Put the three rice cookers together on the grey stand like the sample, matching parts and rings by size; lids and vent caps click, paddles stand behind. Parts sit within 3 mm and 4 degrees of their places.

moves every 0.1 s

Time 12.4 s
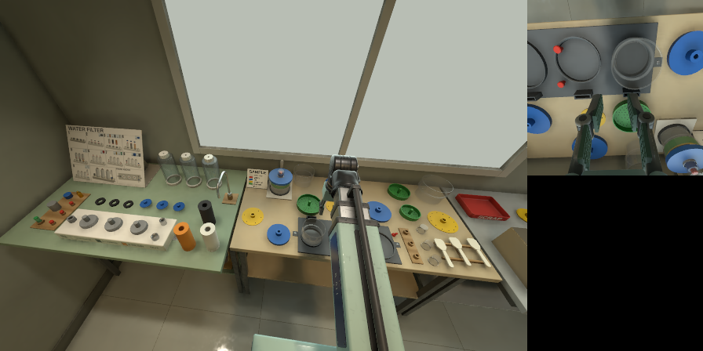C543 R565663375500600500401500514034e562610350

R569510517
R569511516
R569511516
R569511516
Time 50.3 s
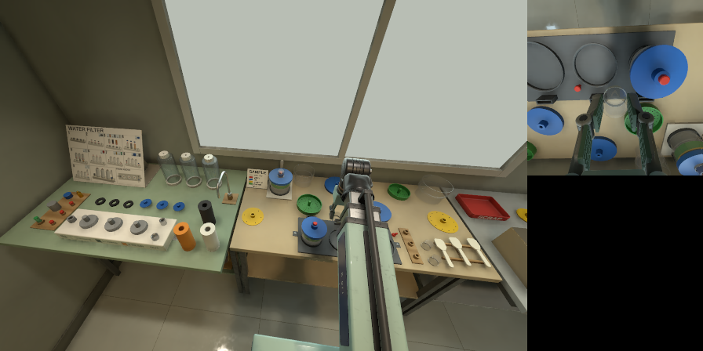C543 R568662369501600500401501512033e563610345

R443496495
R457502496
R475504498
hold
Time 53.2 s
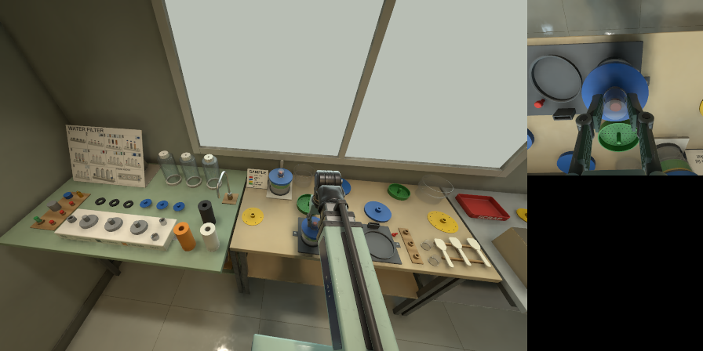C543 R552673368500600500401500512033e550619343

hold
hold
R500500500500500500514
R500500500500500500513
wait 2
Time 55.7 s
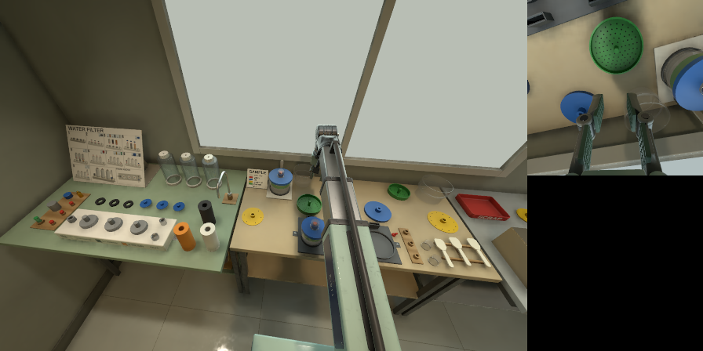C543 R562662426503600506407501537032e558608397

R512510567503508500500
R511508557503507500500
R508506544502505500500
R505503526
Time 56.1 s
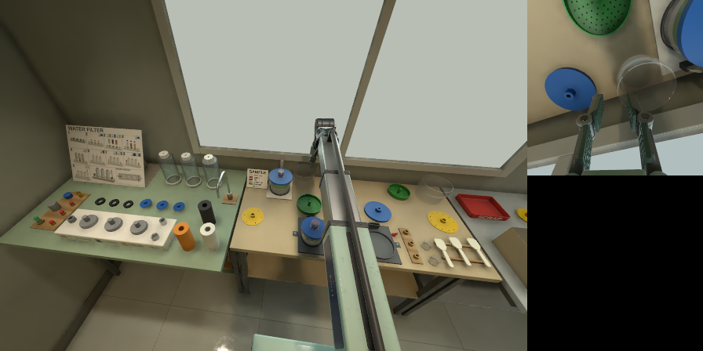C543 R565665445504600509410500545032e561611416

R502502512
hold
hold
hold
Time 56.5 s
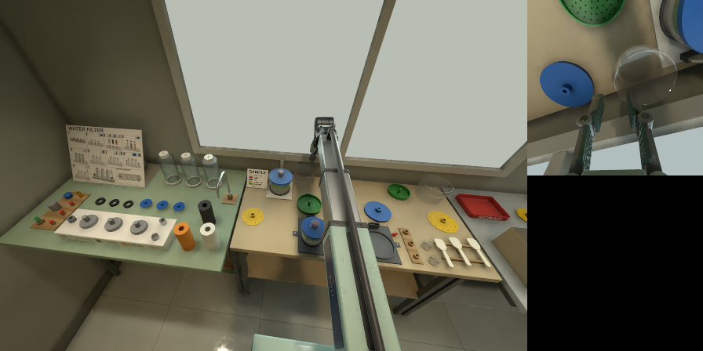C543 R566665449505600509411500545032e561611419

R500511500
R500523499
R500533499
R500536499501501500500
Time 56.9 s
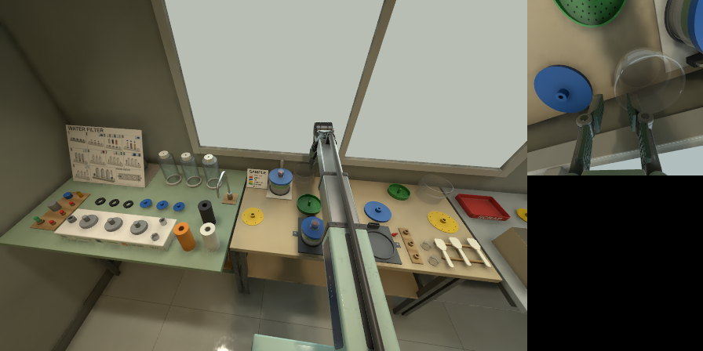C543 R566672448505600509411500545032e561616418

R500533500
R500529500
R500518500
hold
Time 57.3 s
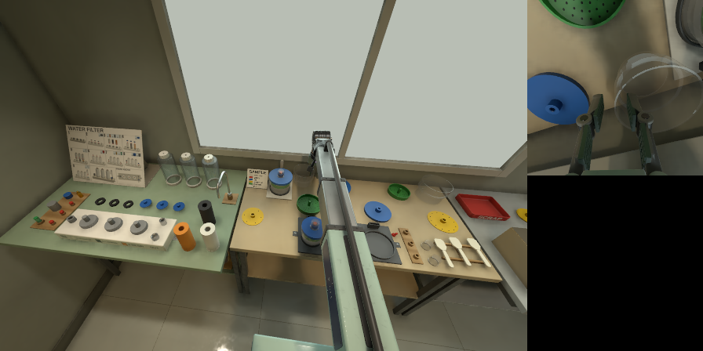C543 R566681448505599510411500546032e561625418

hold
R500500500500500500468
hold
hold
hold
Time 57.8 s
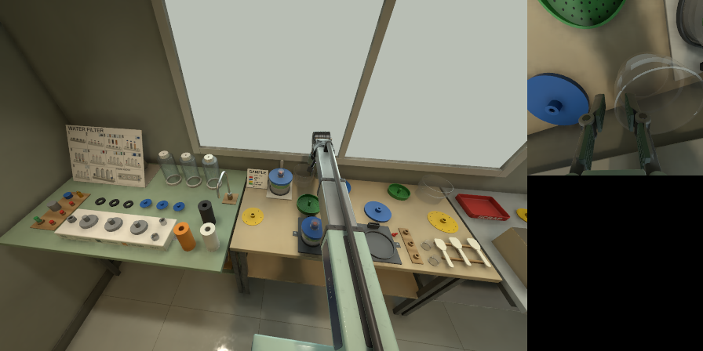C543 R566682448505599510411500546019e561625418

hold
hold
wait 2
R505496491
R511491483
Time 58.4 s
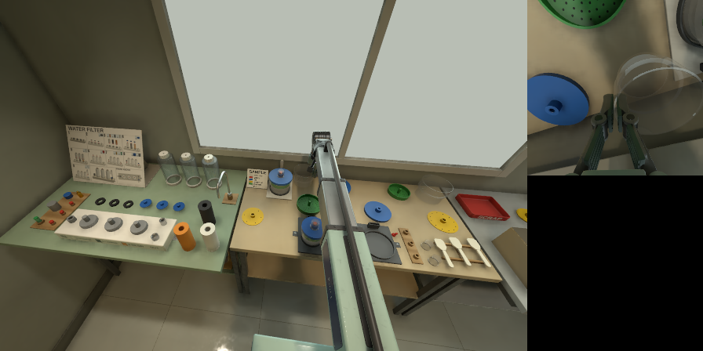C543 R566681448505599510411500546004e561625417

R514482477
R515474475500499500500
R516470468500497500500
R519470459500494500500
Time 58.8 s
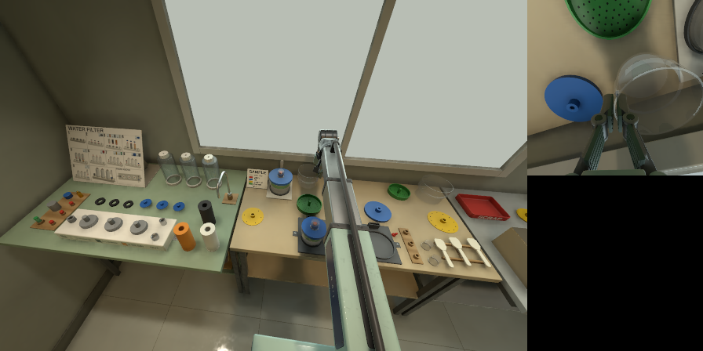C543 R571674440505599510411500545004e565619409

R523478448500493500500
R525488441500492500500
R527495438500492500500
R527499436500492500500
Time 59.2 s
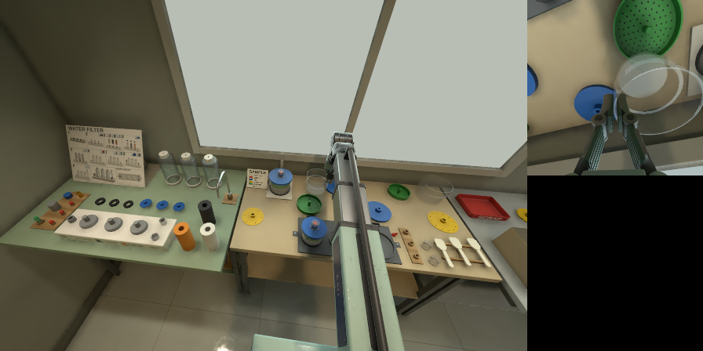C543 R579669422504599510407500537004e572614391

R526500435499491500500
R524501435499491500500
R522501434499491500500
R520501434500491500500
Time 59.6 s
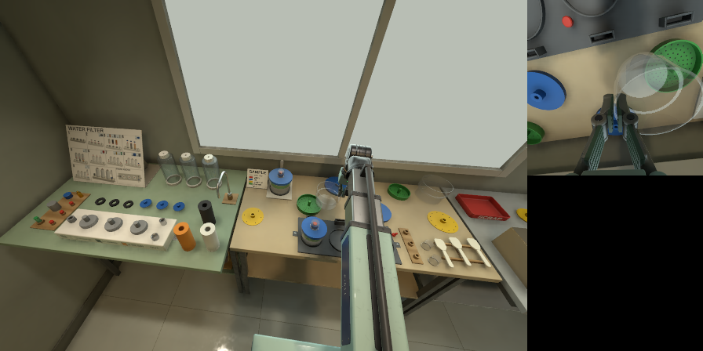C543 R587669400503599510404500528004e579615370

R518501433500492499500
R517500432500492499500
R515500433500493499500
R513500436500493500500
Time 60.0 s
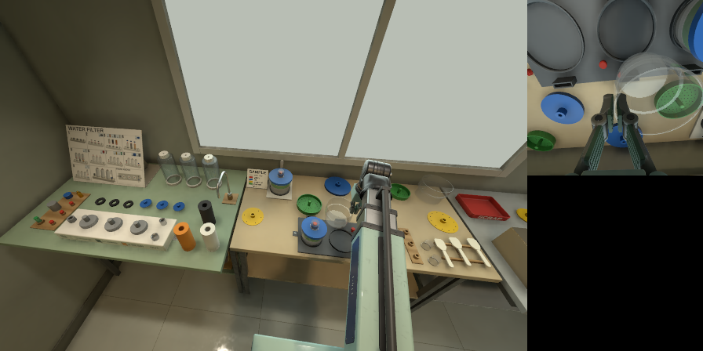C543 R593669378502599511402500518004e583615348

R510501446499495500500
R507501458499496500500
R504501475
hold
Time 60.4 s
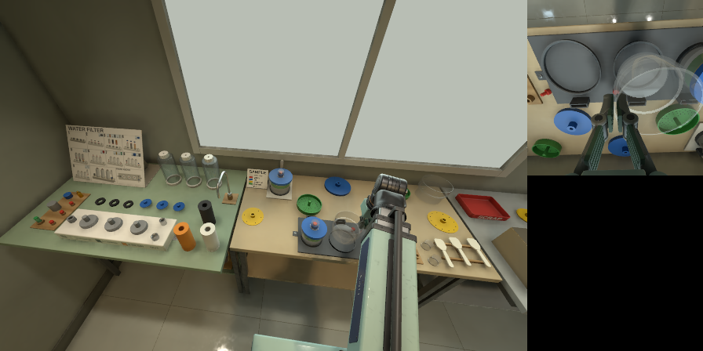C543 R596669362502599511401500513004e585616333

hold
hold
R500509500500500501500
R500518499
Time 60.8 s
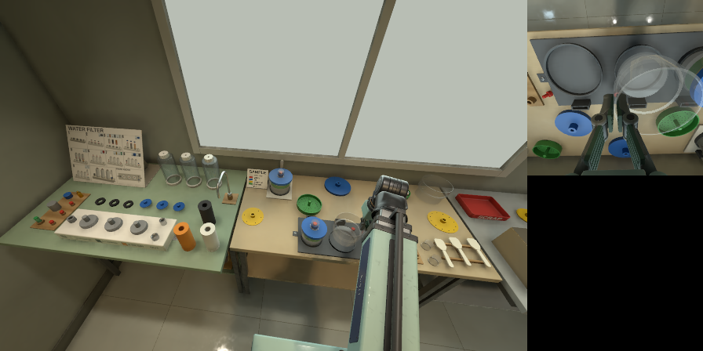C543 R596670362502599510401500513004e585616333

R501523499501500501500
R501521500
R500517500
R500513500
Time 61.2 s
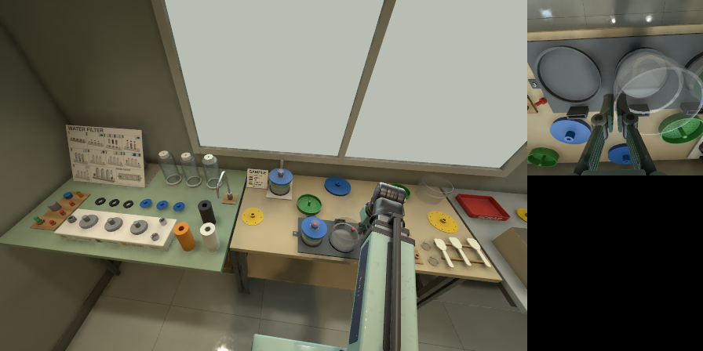C543 R596677362501599511401499513004e585622332

R500509500
hold
R500501500
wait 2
R500500500500500500518
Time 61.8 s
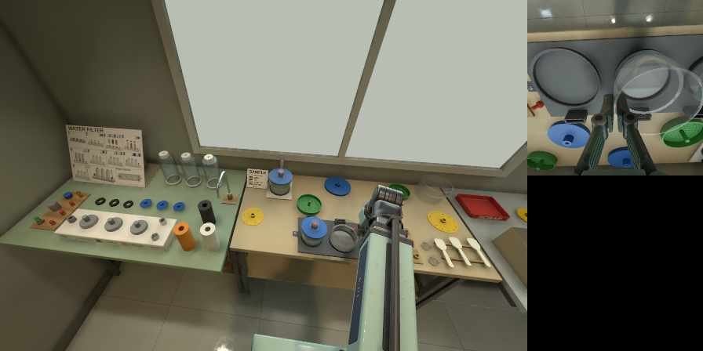C543 R596679361501599511401499513004e585624332

hold
hold
hold
hold
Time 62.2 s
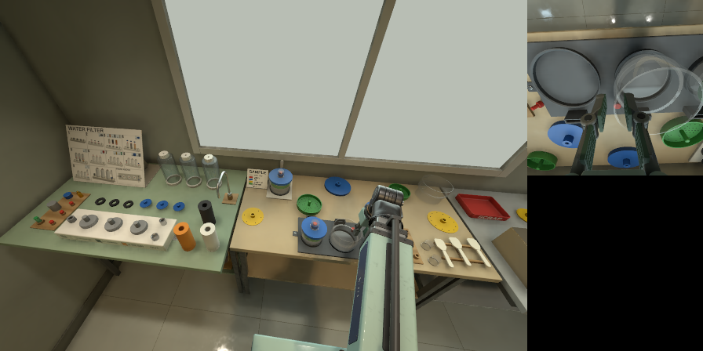C543 R596680362501599511401499513024e585624332

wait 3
R500487500
R501473501
R509458508
R519454517499500500510
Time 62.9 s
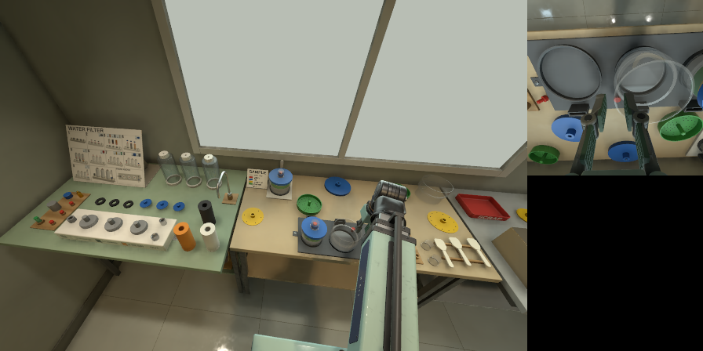C543 R597673362501599511401500513024e586619333

R533464530
R544479540498500500500
R551496547497500501500
R554506549
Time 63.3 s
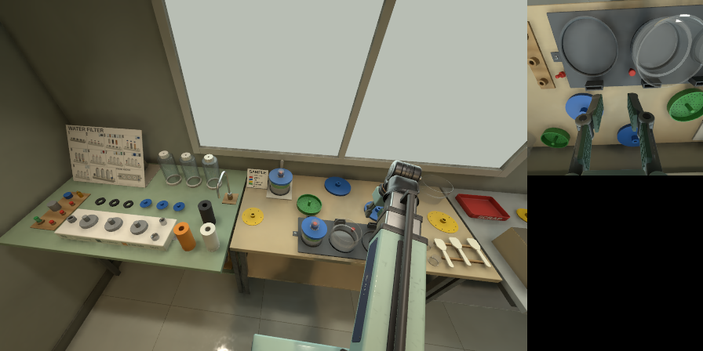C543 R609663373501600509401499513034e597611346

R554511549498500500500
R554513549498500499500
R554514548
R554514549498500500500
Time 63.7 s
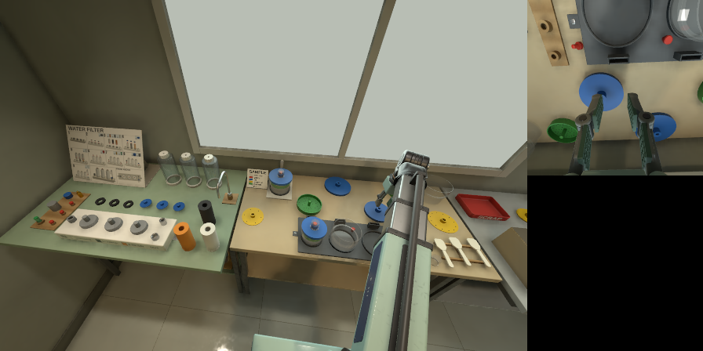C543 R627667389500600507401499513034e614613364

R554514548498500500500
R554513549498500500500
R553514549498500500500
R554513548
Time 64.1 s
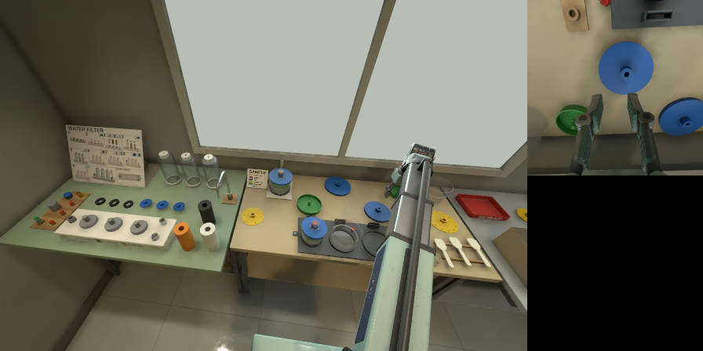C543 R645672405500600504401499513034e631617382

R554514548498500500500
R553514548
R553514548498500499500
R551513546498500499500
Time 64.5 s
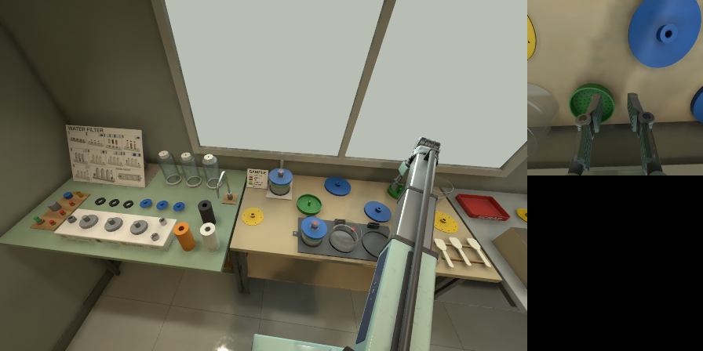C543 R663677421500600502401499513034e649621399

R544511539
R533509530499500500500
R520505518
hold
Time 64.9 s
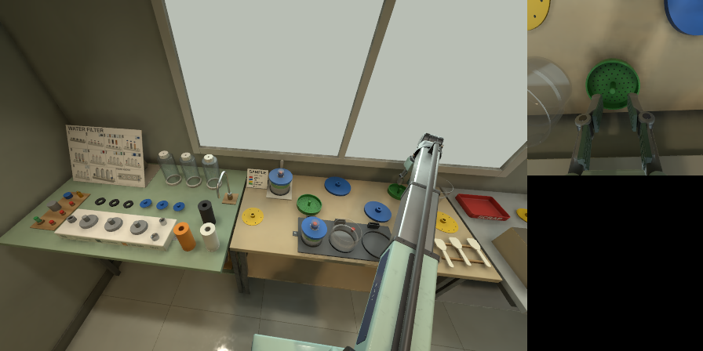C543 R675680432500600500401500513034e661624412

hold
hold
hold
R500509500
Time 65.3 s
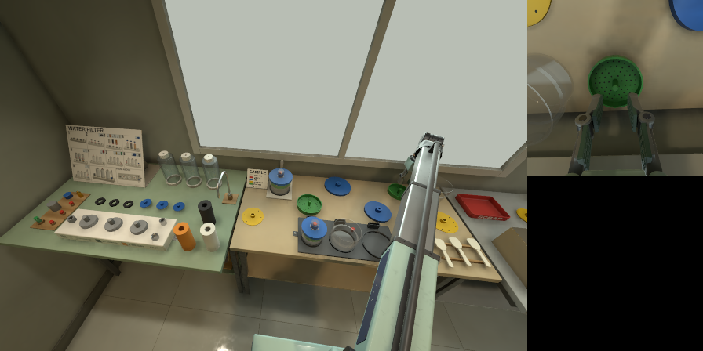C543 R676680433500600500401500513034e661624412

R500518500
R500527500
R500529501
R500527500
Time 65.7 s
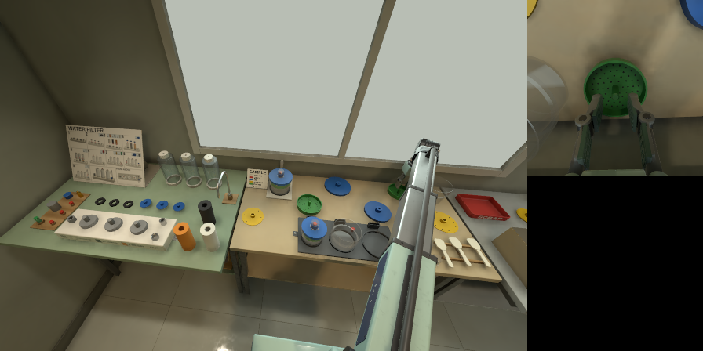C543 R676688433500600500401500513034e661630412

R500523500
R500514500
hold
hold
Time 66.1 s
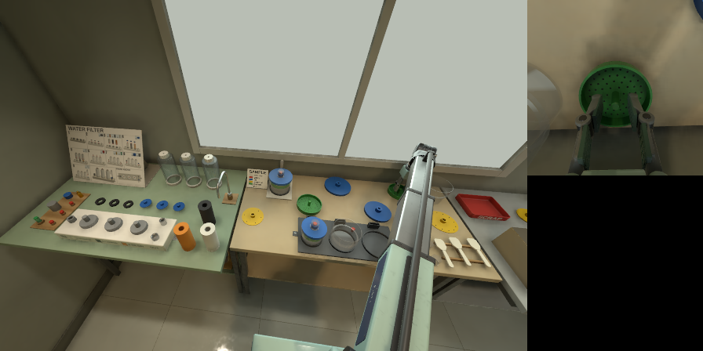C543 R676693433500600500401500513034e661635412

R500501500500500500472
hold
hold
hold
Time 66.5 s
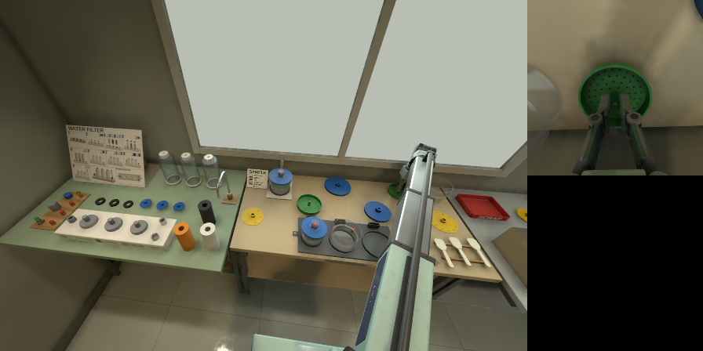C543 R676693433500600500401500513011e661635412

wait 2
R498488498
R494476496
R483465487
R470463477
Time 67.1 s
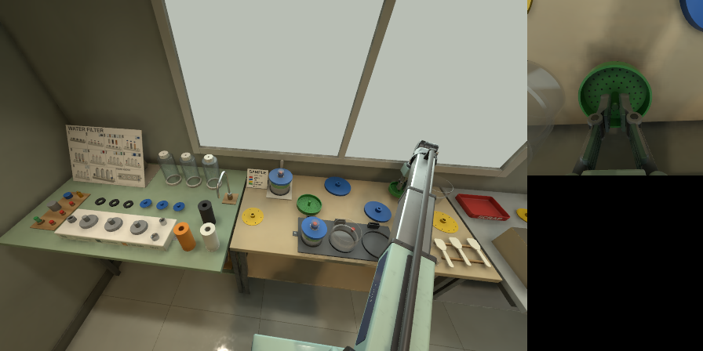C543 R674687432500600500401500513011e660630411

R458468468
R451475462
R448482460
R447486459
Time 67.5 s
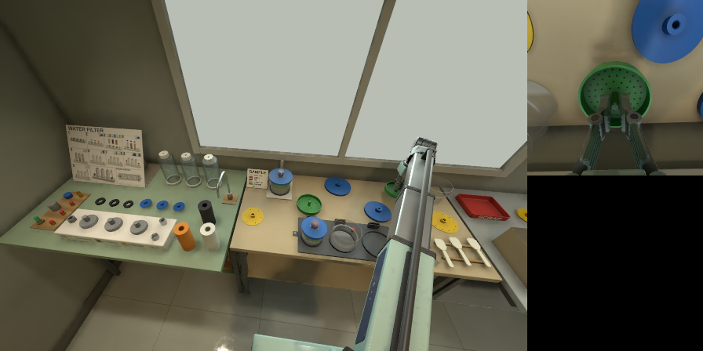C543 R659678421500600501401500513011e645622399

R446488459
R445488459
R445489459
R445489459
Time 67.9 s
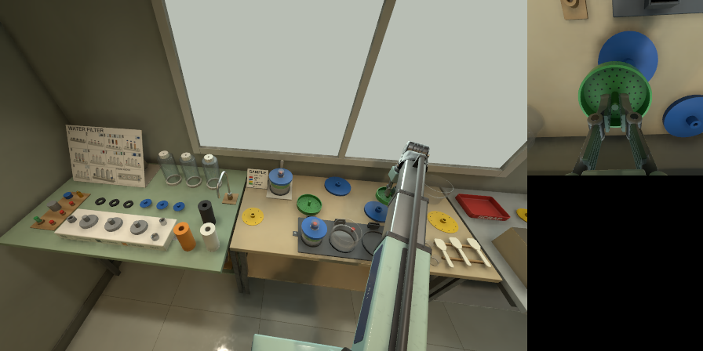C543 R641674407500600501401500513011e628618385

R445489459
R446489459
R446489459
R446489459
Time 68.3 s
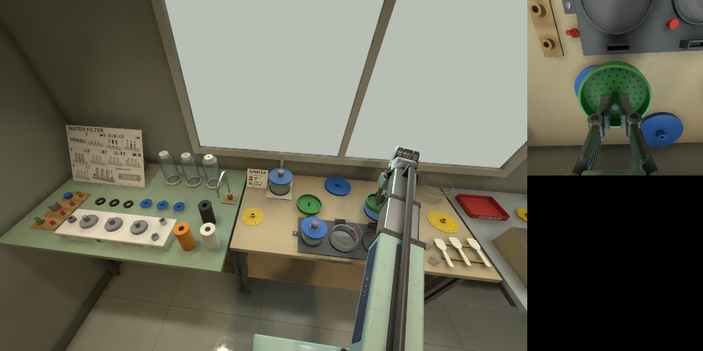C543 R623670394500600501401500513011e611616371

R445489459
R445489459
R445489459
R446489459
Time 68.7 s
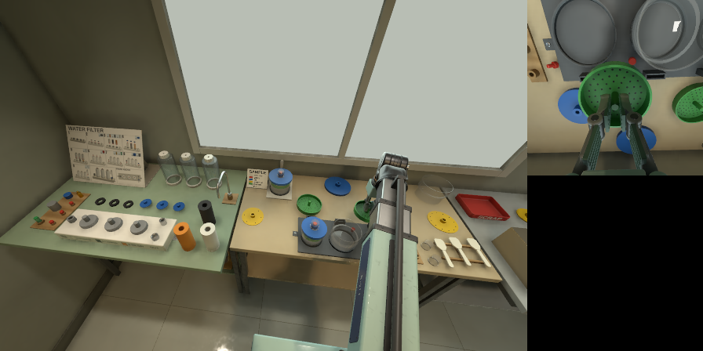C543 R605667380501600501401500513011e595613357

R446492459
R449494461
R457499467
R468504476
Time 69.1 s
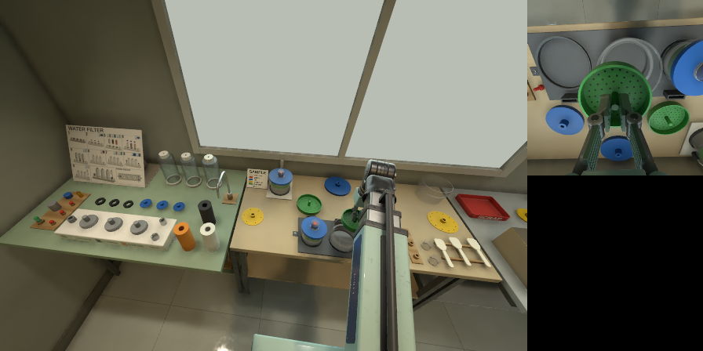C543 R588664367501600501401501513011e579611343

R481505486
R491504494
hold
hold
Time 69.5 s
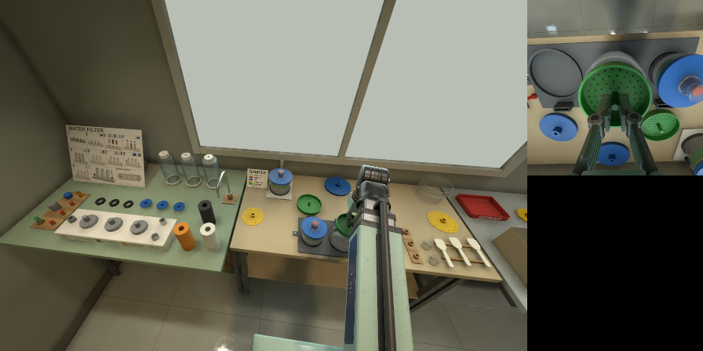C543 R583666364500600500401500513011e575613340

hold
R500506500
R500511500
R500515500
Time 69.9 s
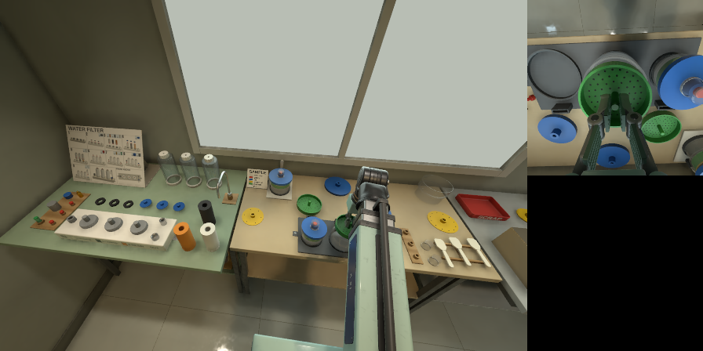C543 R583668364500600500401500513011e576614340

R500515500
R500516500
R500518500
R500520500
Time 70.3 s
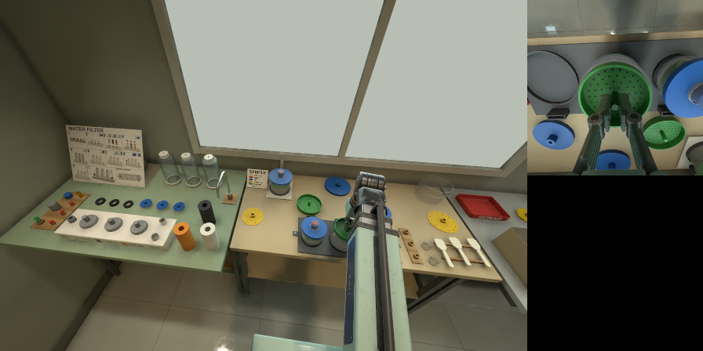C543 R583673364500600500401500513011e575618340

R500520500
R500517500
R500513500
R500508500
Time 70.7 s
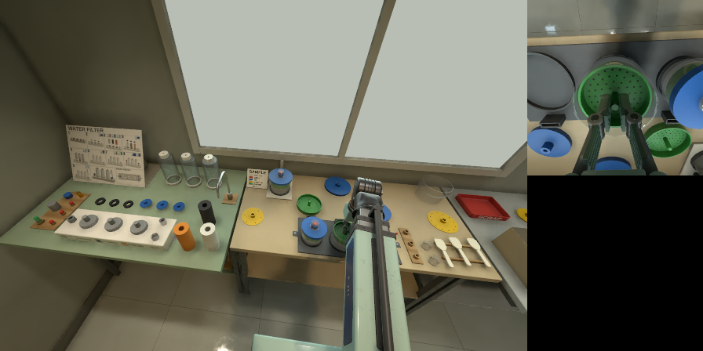C543 R583679364500600500401500513011e575623339

hold
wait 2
R500500500500500500515
hold
hold
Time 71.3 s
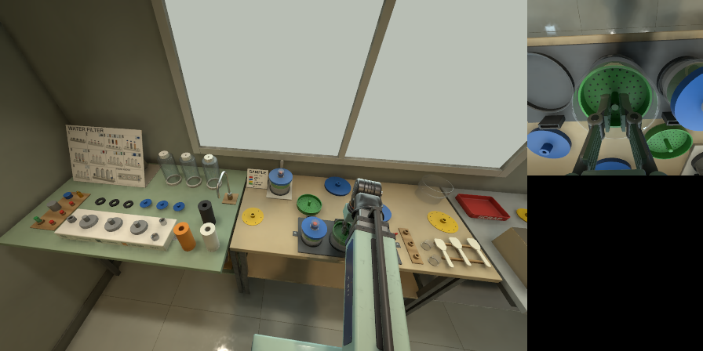C543 R583680364500600500401500513011e575624339

hold
hold
hold
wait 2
R500487500
